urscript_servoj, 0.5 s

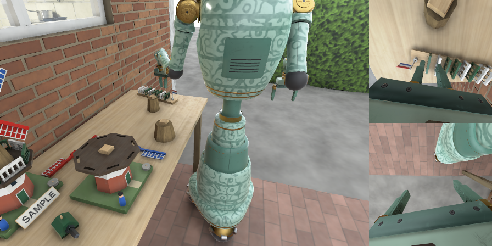R joints -37 -3 20 134 150 118 123, 134 -320 887, -1 0 -100, 0 100 0, 110. L joints 8 12 22 89 52 -125 -8, 356 429 869, -2 0 -100, 50 87 -1, 28. Torso joints 476. Base. Camera -1036 196 1402, 86 5 -51, 6 -100 -1
servoj([-0.6422, -0.0588, 0.3451, 2.3303, 2.6219, 2.0585, 2.1549]) # right
rq_move(0) # right
servoj([0.1475, 0.2045, 0.3889, 1.5577, 0.9097, -2.1829, -0.1451]) # left
rq_move(189) # left
set_torso([0.476])
set_base([0.000, 0.000, 0.0000])

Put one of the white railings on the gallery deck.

servoj([0.2525, 0.2476, 0.2896, 1.3416, 0.8267, -1.9674, -0.2259]) # left
set_base([0.000, 0.000, 0.0001])
